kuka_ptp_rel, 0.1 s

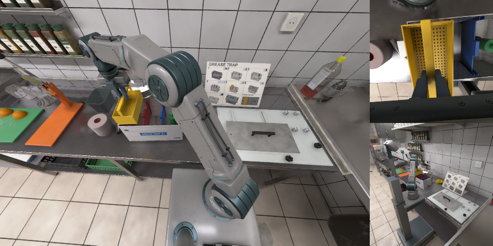R joints -46 36 10 64 -7 81 51, 434 468 290, 0 -3 -100, 8 -100 3, 13. Torso joints 528. Base. Head 3 54. Camera -4 154 706, 58 3 -81, 5 -100 0

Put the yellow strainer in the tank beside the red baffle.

PTP_REL {A1 0.07, A2 -0.10, A3 -0.02, A4 0.54, A5 -0.04, A6 -0.80, A7 -0.02}
GRIP(0.0)
